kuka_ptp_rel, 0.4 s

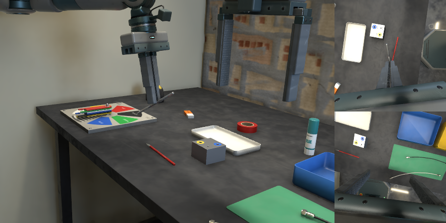R joints 98 38 -88 97 -83 96 -120, 625 -201 229, 0 0 -100, 0 -100 0, 128. L joints 88 33 -87 92 93 -79 -22, 665 123 133, 4 -22 -98, -98 -18 0, 5. Torso joints 680. Camera 131 -545 343, 63 73 -27, 76 -65 4

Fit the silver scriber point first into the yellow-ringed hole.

R: PTP_REL {A1 0.13, A2 -0.01, A3 0.04, A4 -0.03, A5 0.11, A6 0.11, A7 0.00}
L: PTP_REL {A1 -4.60, A2 0.21, A3 6.12, A4 -2.05, A5 4.34, A6 10.54, A7 -4.90}
L: GRIP(0.0)
SET_torso({t1 -1.5})
